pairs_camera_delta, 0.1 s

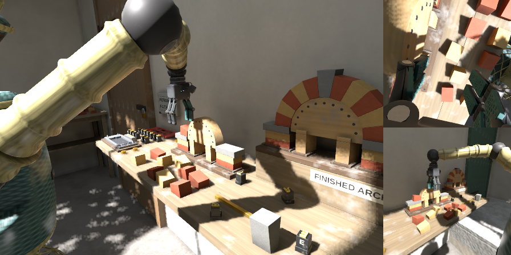R -45 -36 995, 7 97 24, -81 19 -55, 72. Camera 1246, -7 -97 -23

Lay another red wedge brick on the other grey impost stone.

position x=+4 y=+40 z=-35 rotation rx=-0.4 ry=+0.0 rz=+0.3
